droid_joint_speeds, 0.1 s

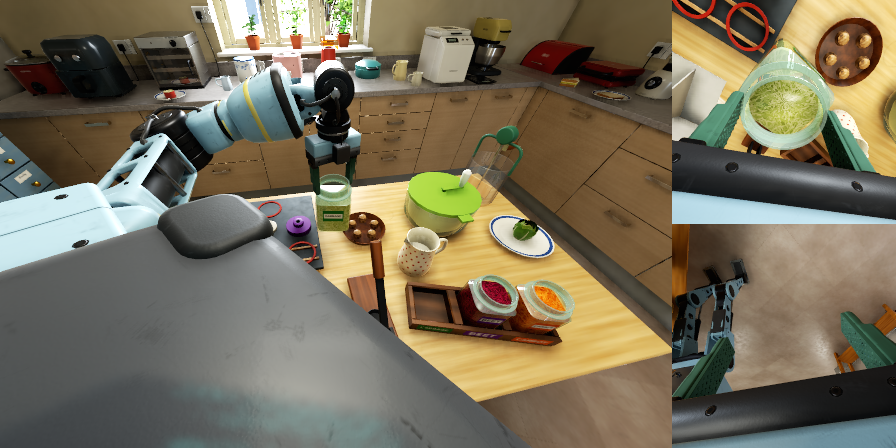R joints 17 103 9 116 -67 107 -151, 286 -460 351, -23 0 -97, 0 -100 0, 110. L joints 95 63 -68 106 -89 105 -66, 437 361 293, -1 0 -100, 95 -32 -1, 79. Torso joints 494. Base. Head 42 46. Camera 106 54 619, 52 46 -72, 67 -74 0

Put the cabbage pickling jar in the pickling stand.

[0.00, 0.00, 0.00, 0.00, 0.00, 0.00, 0.00, 0.00, 0.31, -0.64, -0.34, -0.43, -0.02, -0.07, 0.16, 0.37, -0.001, 0.000, 0.000, 0.00, 0.00, 0.00]
